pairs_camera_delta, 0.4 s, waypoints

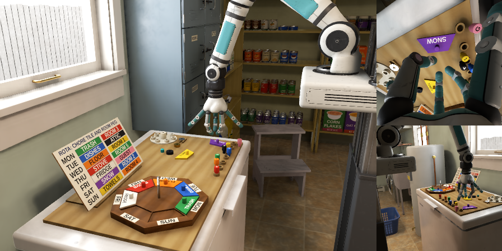R 115 21 1423, 1 95 32, -12 32 -94, 27, tips 0 -21 146, 111 -36 131, 13 17 146, -13 17 147, -111 -36 131. Base. Camera 568, -1 -95 -32

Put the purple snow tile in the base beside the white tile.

position x=+14 y=+18 z=+30 rotation rx=+0.2 ry=-2.1 rz=-0.7 grip=+1 thumb thumb_x=+0 thumb_y=+0 thumb_z=+0 index index_x=+2 index_y=-1 index_z=-2 middle middle_x=+1 middle_y=+1 middle_z=+0 ring ring_x=+0 ring_y=+0 ring_z=-1 little little_x=-2 little_y=-1 little_z=-2 | base forward=+0 left=+0 turn_left=+0.0
